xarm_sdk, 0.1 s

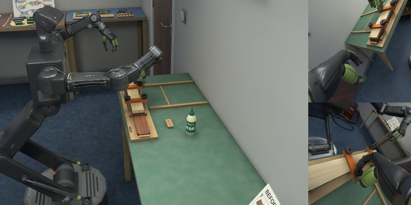R 494 -2 102, 0 0 -100, -61 79 0, 37, tips 15 20 125, 23 73 125, 7 73 126, -10 40 66, -22 39 59. L 370 437 151, 0 1 -100, -82 58 0, 37, tips 15 -21 124, 23 -73 125, 6 -73 125, -10 -40 66, -22 -39 60. Base. Camera 235 -1685 916, 17 86 -48, 98 -20 0
right.set_servo_cartesian([493.5, -2.3, 102.0, 179.9, 0.3, -142.3])
right.set_gripper_position(331)
right.move_thumb(14.9, 20.5, 124.6)
right.move_index(23.3, 72.8, 125.5)
right.move_middle(6.6, 72.8, 125.6)
right.move_ring(-10.0, 40.0, 65.8)
right.move_little(-21.6, 38.8, 59.5)
left.set_servo_cartesian([370.1, 437.2, 150.9, 179.7, 0.2, -125.2])
left.set_gripper_position(328)
left.move_thumb(15.3, -20.7, 124.5)
left.move_index(23.4, -72.6, 125.3)
left.move_middle(6.1, -73.0, 125.0)
left.move_ring(-9.7, -40.2, 65.9)
left.move_little(-21.7, -39.0, 59.9)
base.move(0.0, 0.0, 0.0)

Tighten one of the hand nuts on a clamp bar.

right.set_servo_cartesian([493.0, -1.5, 102.4, 180.3, 0.0, -119.5])
right.set_gripper_position(228)
right.move_thumb(14.9, 26.3, 124.6)
right.move_index(23.3, 68.0, 125.5)
right.move_middle(6.6, 67.0, 125.6)
right.move_ring(-10.1, 39.9, 65.7)
right.move_little(-21.4, 38.7, 59.4)
left.set_servo_cartesian([370.0, 437.5, 150.8, 179.7, 0.2, -125.2])
left.set_gripper_position(326)
left.move_thumb(15.3, -20.8, 124.5)
left.move_index(23.4, -72.7, 125.3)
left.move_middle(6.2, -73.0, 125.0)
left.move_ring(-9.7, -40.2, 66.0)
left.move_little(-21.4, -39.2, 59.8)
base.move(-0.1, 0.1, 0.0)
